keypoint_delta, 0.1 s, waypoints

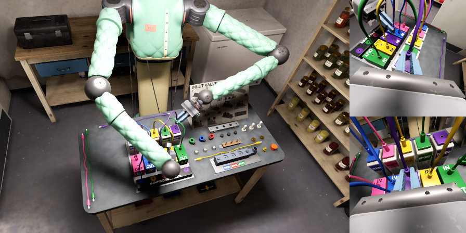R 2 1072 676, -27 50 82, 95 0 31, 13. L 96 1015 835, -72 50 -48, -55 0 83, 13. Base. Camera 1210, 6 76 65, 100 -8 0

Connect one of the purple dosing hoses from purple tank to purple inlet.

R500512503512501502487501494 L500512500506499490492500512 B500501500
